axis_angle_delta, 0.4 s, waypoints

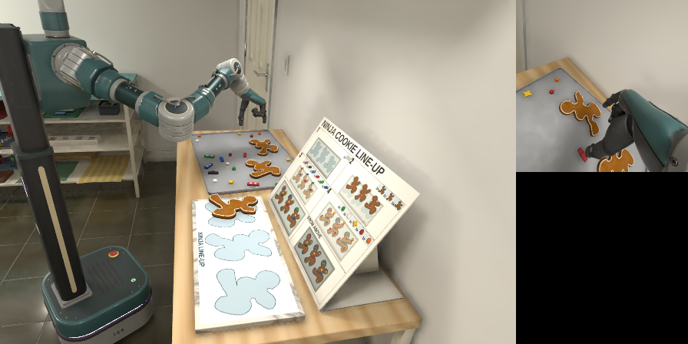R 580 -366 128, 0 0 -100, 95 -32 0, 57, tips 15 -2 125, 15 96 125, 6 43 74, -10 40 66, -21 39 60. Base. Camera -259 -1273 554, 62 64 -46, 73 -68 5

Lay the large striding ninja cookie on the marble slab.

position: 6.6 2.6 -4.8; rotation: 0.09 -0.07 0.99 5.6; thumb: 0.0 0.1 0.0; index: 0.0 0.0 0.0; middle: 0.0 0.0 0.0; ring: 0.0 0.0 0.0; little: 0.0 0.0 0.0
base: 0.0 0.0 0.0
